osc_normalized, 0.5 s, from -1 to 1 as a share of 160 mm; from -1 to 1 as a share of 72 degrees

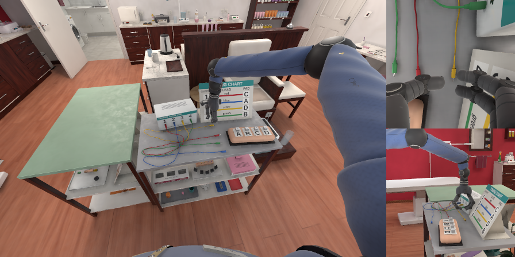R 885 -142 81, 0 1 -100, 99 16 0, 19, tips 0 -22 158, 15 20 160, -15 20 160. Base. Camera 140 -6 751, 70 -1 -72, -2 -100 0

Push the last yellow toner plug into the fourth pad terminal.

[0.030, -0.009, -0.374, 0.020, -0.153, 0.000, 0.75, 0.000, 0.000, 0.000, 0.000, 0.000, 0.000, 0.000, 0.000, 0.000, 0.000, 0.000, 0.000]
